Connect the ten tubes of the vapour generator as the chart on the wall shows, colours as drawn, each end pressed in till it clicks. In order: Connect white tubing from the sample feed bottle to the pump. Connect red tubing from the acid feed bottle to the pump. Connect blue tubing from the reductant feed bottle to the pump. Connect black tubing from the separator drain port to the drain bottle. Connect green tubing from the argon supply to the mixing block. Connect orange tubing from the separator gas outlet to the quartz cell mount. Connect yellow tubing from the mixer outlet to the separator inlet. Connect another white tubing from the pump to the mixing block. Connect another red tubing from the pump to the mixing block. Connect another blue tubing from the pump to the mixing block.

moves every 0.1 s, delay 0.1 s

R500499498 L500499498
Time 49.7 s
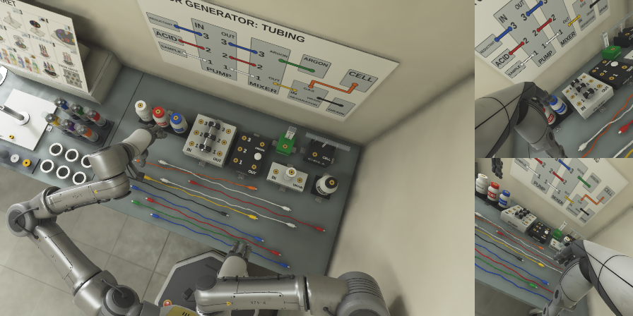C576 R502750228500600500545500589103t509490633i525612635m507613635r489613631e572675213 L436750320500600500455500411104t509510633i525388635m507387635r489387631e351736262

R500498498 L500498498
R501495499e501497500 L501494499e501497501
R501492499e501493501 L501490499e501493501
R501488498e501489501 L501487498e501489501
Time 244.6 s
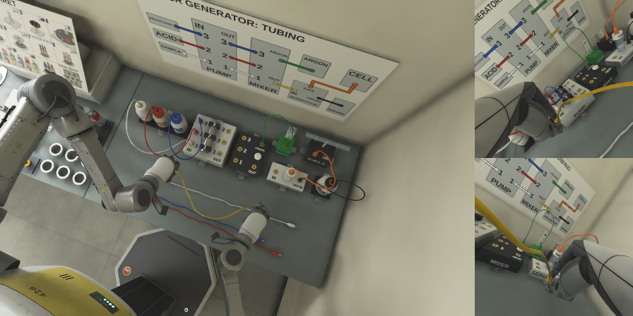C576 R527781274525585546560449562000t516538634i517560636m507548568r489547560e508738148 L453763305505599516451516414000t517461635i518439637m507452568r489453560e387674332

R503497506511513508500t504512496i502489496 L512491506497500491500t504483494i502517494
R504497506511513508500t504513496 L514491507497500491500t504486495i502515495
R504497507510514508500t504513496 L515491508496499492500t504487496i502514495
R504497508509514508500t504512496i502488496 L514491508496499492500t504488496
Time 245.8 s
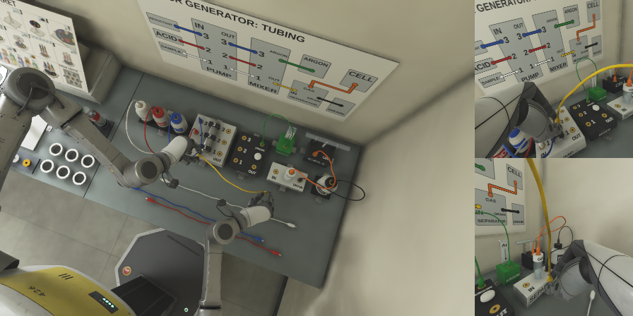C576 R534778286529574560595470492001t516538634i517560636m507548568r489547560e484750171 L475752318540592500462516409000t517461634i517439637m507452568r489453560e377672334

R506496513504516509500t505519494i503483493e514498532 L517491513495498492500t504487496e495502500
R506496513503515510500t505521493i503480492e515496534 L518491514495499492500t504485495i502514495e497502500
R506496514502515510500t506523491i504478490e515495535 L518491514495499492500t504487496i502513496
R506496514501516509500t506525490i505476489e515493538 L518491515495498492500t504486495i502515495e496510498
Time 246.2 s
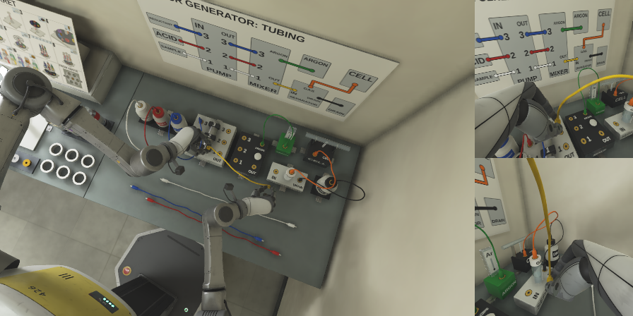C576 R537777292532575557594485468000t517538634i517560636m507548568r489547560e490749184 L483749324550586494466513407000t517461634i517439637m507452568r489453560e376673334

R507495515501517509500e515491540 L519490516495498493500t504487496i502513496e495516497
R507495517500517507500e511489544 L520490517496498495500t504486496i502515495
R507495518499518505500e501489548 L521490518497498497500t504484495i503518494
R508495519498518504500e494487552 L523489519498498499500t505481493i504520492
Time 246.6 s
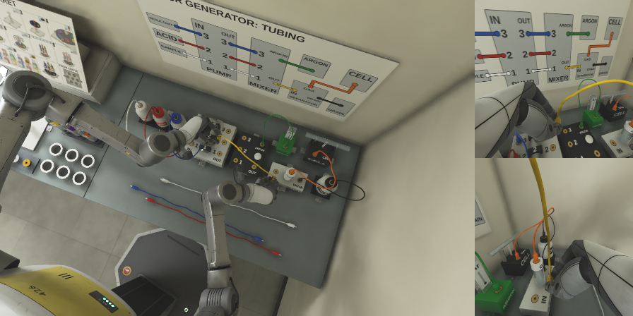C576 R540775299538578549583494445000t517538634i517560636m507548568r489547560e493745202 L492745332557582490469509405000t517461634i517439637m507452568r489453560e377675334

R508496520498518502500 L523490521498497500500t504483495i503517494
R508502520498518501500t505522492i504478491 L523496521498497500500t505481493i503520492
R507510518498517501500t506524490i505476489 L521505519498498500500t505479492i502522491
R504520511498511501500 L514516512499498500500t505476491i504524490e517511494
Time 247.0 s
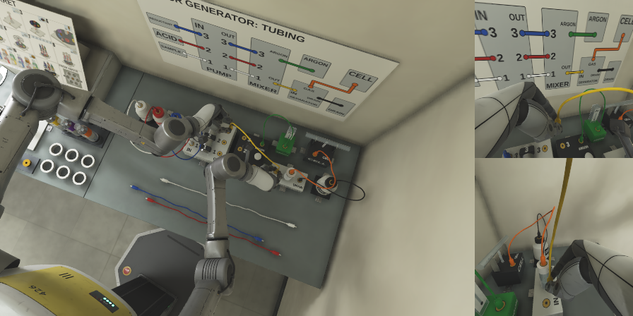C576 R544777308547581535566494425000t517538634i518560636m507548568r489547560e489737224 L503744341557582488472506404000t517461634i517439636m507452568r489453560e384675333

R501526504 L505525504t506474489i505526488e511517493
R500518499500501500500 L501518498e506514495
L499506497t505481493i503519492e503508497
Rt505521492i504479491 Lt504488496i502513495e502502499
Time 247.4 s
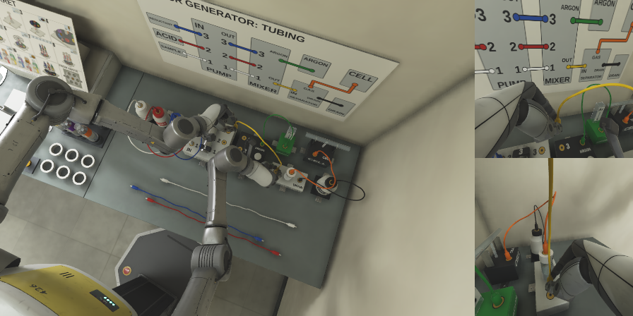C576 R545785309549581532563493422000t517539634i517560636m507548568r489547560e488735228 L504751342557582489474505404000t517461634i517439636m507452568r489453560e387679331

Rt504514496i502486495 Lt504488496
Rt504511497i502488496 Lt504488496i502514496
R500504499t504511497 L500504500t504487496
R500512499t504512496i502488496 L501512500t504487496
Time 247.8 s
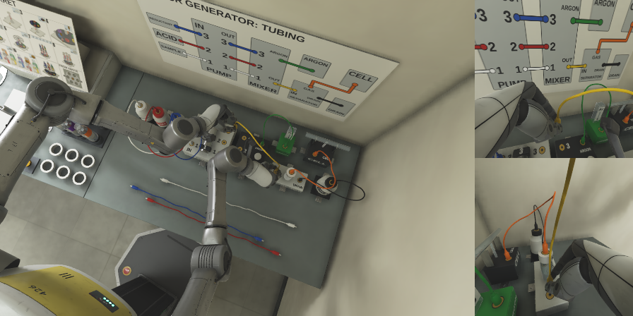C576 R545786309548581532563494422001t516538634i517561636m507548568r489547560e488735228 L504752342557582489474505404000t517461634i517438637m507452568r489453560e387680331

R500514500t505512496 L501515499t504488496
R500508500t504512496 L500508499t504487496
Rt504512497 L499501499500500500500t504487496
Rt504512497 Lt504487496
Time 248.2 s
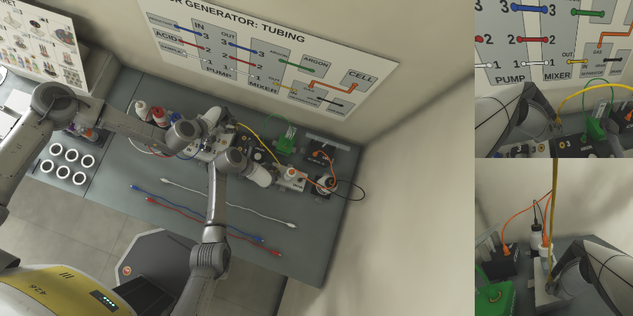C576 R545790309548581532563494422001t516538634i517561636m507548568r489547560e487734230 L504756343557582489474505404000t517461634i517438637m507452568r489453560e387683330

Rt504512497 Lt504487496
Rt504512496 Lt504487496
Rt504512496 Lt504487496
Rt504512496 Lt504487496
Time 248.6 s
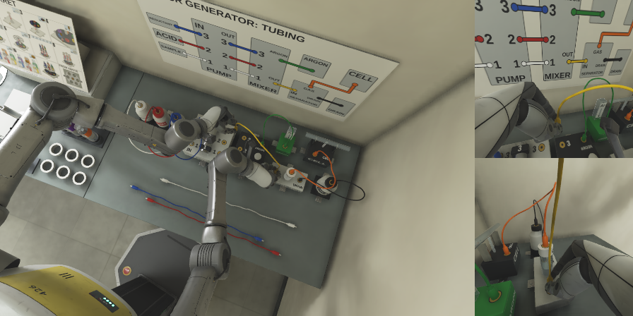C576 R545790309548581532563494422000t516538634i517561636m507548568r489547560e487734229 L504756342557582489474505404000t517461634i517438637m507452568r489453560e387683330

Rt504512497 Lt504487496
R500499498t504512497 Lt504487496
Rt504512497 Lt504487496
Rt504512496 Lt504487496
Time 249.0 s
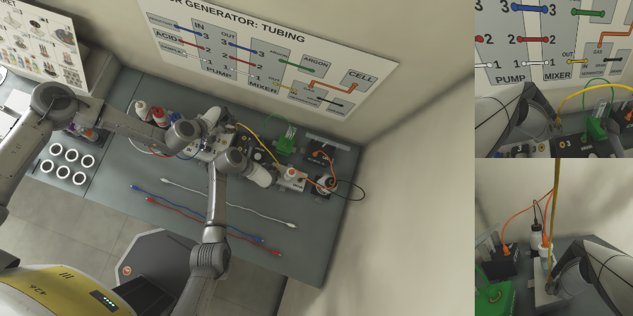C576 R545790309548581532563494422001t516538635i517561636m507548568r489547560e487734229 L504756342557582489474505404000t517461634i517438637m507452568r489453560e387683330

Rt504512496 Lt504487496
R500500499500501501500t504512496 Lt504487496
R500501499500501502500t504512497 Lt504487496
R500502499t504512497 Lt504487496
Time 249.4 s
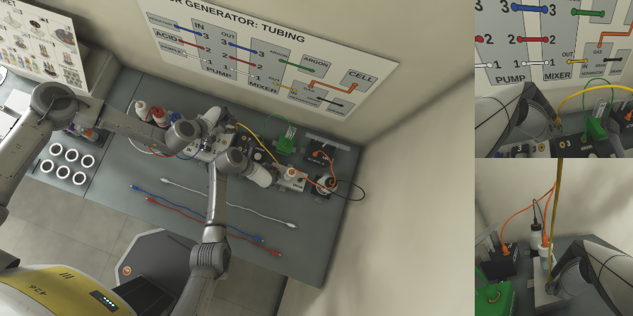C576 R545790309547582532562495422000t516538634i517561636m507548568r489547560e487734230 L504756342557582489474505404000t517461634i517438637m507452568r489453560e387683330

R500502499t504512497 Lt504487496
R500502499t504512496 Lt504488496
R499502499t504512496 Lt504488496
R499503498t504512496 Lt504487496
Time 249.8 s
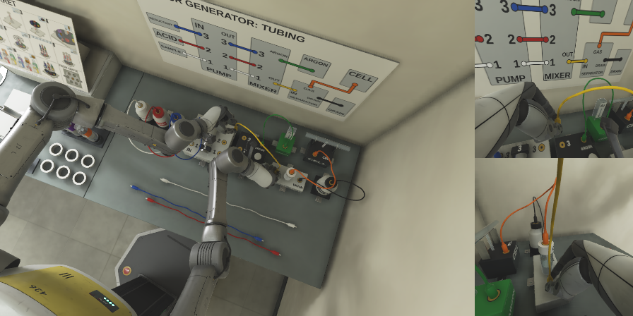C576 R545792309547582532562495422000t516538634i517561636m507548568r489547560e487734231 L504756342557582489474505404000t517461634i517438637m507452568r489453560e387683330

R500504498t504512497 Lt504487496
Rt504514496i502485495 Lt504487496
R500502499t505516494i503483493 Lt504487496
Rt505519493i504480492 Lt504487496
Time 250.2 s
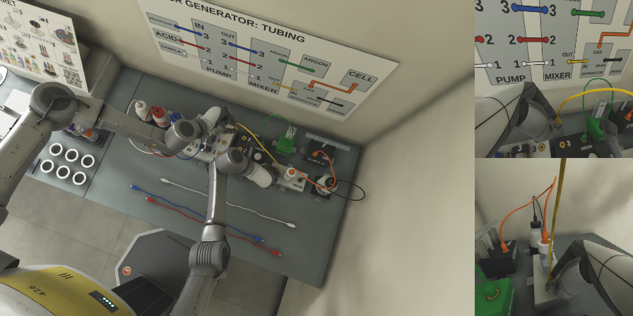C576 R545792309547582532562495422000t517539634i517561636m507548568r489547560e487733231 L504756342557582489474505404000t517461634i517438637m507452568r489453560e387683330

Rt505521492i504478491 Lt504487496
Rt505523491i503476489 Lt504487496
Rt506524490i502474488 Lt504487496
Rt506524491 Lt504487496
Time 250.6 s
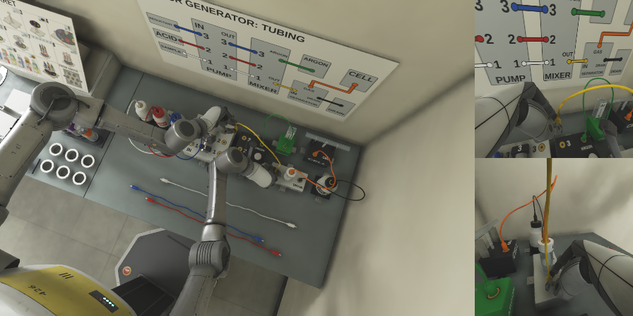C576 R545793309547582532562495422000t517539634i521561636m507548568r489547560e487733231 L504756343557582489474505404000t517461634i517438637m507452568r489453560e387683330

Rt506523491 Lt504487496
Rt506524491i504475489 Lt504487496
Rt506524490 Lt504487496
Rt506524490 Lt504487496
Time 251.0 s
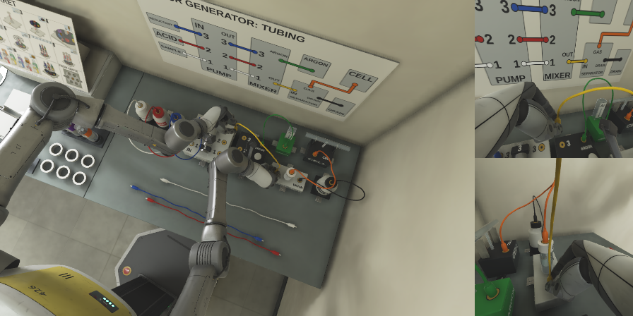C576 R545792309547582532562495422000t517539634i517561636m507548568r489547560e487733231 L504756342557582489474505404000t517461634i517438637m507452568r489453560e387683330

Rt506524490 Lt504487496
Rt507528488i506471486 Lt504487496
R500502498t507532485i507466483 Lt504487496
R500503498t507533484i507466481 Lt504487496
R500504498 Lt504487496
R500506498499500501500t507533484 Lt504487496
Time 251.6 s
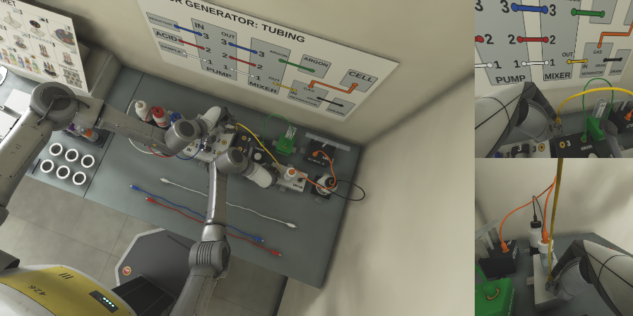C576 R545793309547582532562495422000t517539634i517561636m507548568r489547560e487733231 L504756342557582489474505404000t517461634i517438637m507452568r489453560e387683330

R500507498 Lt504487496
R500507498 Lt504487496
R500508498 Lt505487496
R501509498 Lt505487496
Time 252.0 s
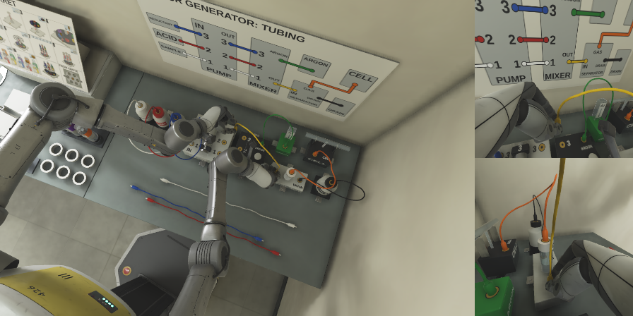C576 R545793309547582532562494422000t517540634i518561636m507548568r489547560e486733232 L504756342557582489474505404000t517461634i517438637m507452568r489453560e388683330

R501509498 Lt505487496
R501509498t504533485i507464481 Lt505487496
Rt504533484 Lt505487496
Rt504533484 Lt505487496
